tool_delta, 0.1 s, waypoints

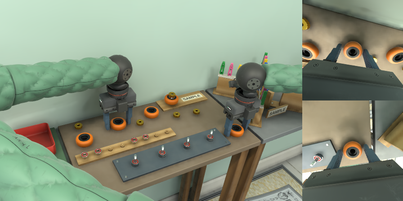R 326 651 777, 0 100 0, 89 0 46, 66. L -77 652 786, -1 100 0, 89 0 45, 66. Camera 667, 3 57 82, 100 -6 0

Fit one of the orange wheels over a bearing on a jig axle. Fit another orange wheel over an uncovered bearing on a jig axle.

R501501500501500500500 L499502500500500502500
